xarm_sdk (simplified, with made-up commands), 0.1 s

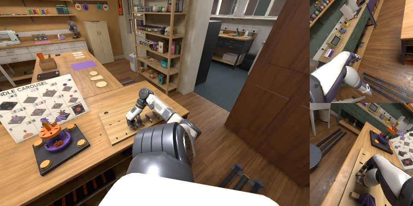R 274 -579 40, -6 13 -99, 78 63 4, 1, tips 15 34 124, 16 56 126, 7 43 74, -10 41 66, -21 39 60. L 555 313 301, 0 0 -100, -100 0 0, 96, tips 15 12 123, 21 -106 124, 4 -106 125, -13 -107 122, -28 -104 102. Base. Head -81 37. Camera 64 -86 630, 13 -78 -61, -99 -16 0
right.set_servo_cartesian([273.8, -579.0, 39.8, 178.0, -7.6, 129.2])
right.set_gripper_position(7)
right.move_thumb(15.2, 34.1, 124.5)
right.move_index(16.1, 56.4, 125.7)
right.move_middle(6.6, 43.3, 74.3)
right.move_ring(-9.6, 40.7, 65.9)
right.move_little(-20.9, 39.4, 59.8)
left.set_servo_cartesian([554.6, 312.8, 301.3, -180.0, 0.0, -90.0])
left.set_gripper_position(850)
left.move_thumb(15.1, 12.0, 123.1)
left.move_index(21.1, -105.6, 124.2)
left.move_middle(4.0, -106.2, 125.3)
left.move_ring(-12.6, -106.9, 121.5)
left.move_little(-28.1, -104.4, 102.2)
base.move(0.0, 0.0, 0.0)
head.move(-80.7, 37.3)

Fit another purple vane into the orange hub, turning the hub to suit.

right.set_servo_cartesian([273.6, -578.7, 39.8, 178.0, -7.6, 129.2])
right.set_gripper_position(0)
right.move_thumb(16.2, 43.6, 121.1)
right.move_index(17.6, 47.2, 122.3)
right.move_middle(6.6, 43.3, 71.8)
right.move_ring(-9.6, 40.7, 63.4)
right.move_little(-21.0, 39.3, 57.8)
left.set_servo_cartesian([554.7, 312.7, 301.2, -180.0, 0.0, -90.0])
base.move(-0.1, -0.1, 0.0)
head.move(-80.6, 37.3)
